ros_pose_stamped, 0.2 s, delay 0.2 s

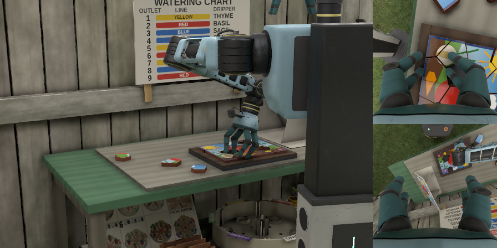R 442 -37 504, 0 0 -100, 0 100 0, 112, tips 19 -66 131, 19 66 131, -19 66 131, -19 -66 131. L 369 159 52, -21 34 -92, 87 50 -1, 46, tips 19 31 131, 19 -31 131, -19 -30 131, -19 30 131. Base. Camera -1264 549 545, 96 -13 -23, -14 -99 -1
right_pose: {position: {x: 0.4420, y: -0.0372, z: 0.5043}, orientation: {x: 0.000, y: -1.000, z: 0.001, w: 0.001}}
right_gripper: {position: 0.1117}
right_thumb: {thumb_x: 0.0186, thumb_y: -0.0659, thumb_z: 0.1312}
right_index: {index_x: 0.0186, index_y: 0.0657, index_z: 0.1312}
right_middle: {middle_x: -0.0186, middle_y: 0.0657, middle_z: 0.1312}
right_ring: {ring_x: -0.0186, ring_y: -0.0657, ring_z: 0.1312}
left_pose: {position: {x: 0.3690, y: 0.1594, z: 0.0523}, orientation: {x: -0.490, y: -0.848, z: -0.097, w: 0.179}}
left_gripper: {position: 0.0461}
left_thumb: {thumb_x: 0.0186, thumb_y: 0.0315, thumb_z: 0.1313}
left_index: {index_x: 0.0186, index_y: -0.0308, index_z: 0.1307}
left_middle: {middle_x: -0.0186, middle_y: -0.0305, middle_z: 0.1311}
left_ring: {ring_x: -0.0186, ring_y: 0.0301, ring_z: 0.1311}
base: {forward: 0.0000, left: 0.0000, turn_left: 0.000}

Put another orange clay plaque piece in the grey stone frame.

right_pose: {position: {x: 0.4423, y: -0.0373, z: 0.5042}, orientation: {x: 0.000, y: -1.000, z: 0.001, w: 0.001}}
left_pose: {position: {x: 0.3693, y: 0.1594, z: 0.0519}, orientation: {x: -0.490, y: -0.848, z: -0.099, w: 0.178}}
left_gripper: {position: 0.0604}
left_thumb: {thumb_x: 0.0186, thumb_y: 0.0383, thumb_z: 0.1312}
left_index: {index_x: 0.0186, index_y: -0.0382, index_z: 0.1316}
left_middle: {middle_x: -0.0186, middle_y: -0.0292, middle_z: 0.1302}
left_ring: {ring_x: -0.0186, ring_y: 0.0301, ring_z: 0.1300}
base: {forward: 0.0001, left: -0.0002, turn_left: 0.000}
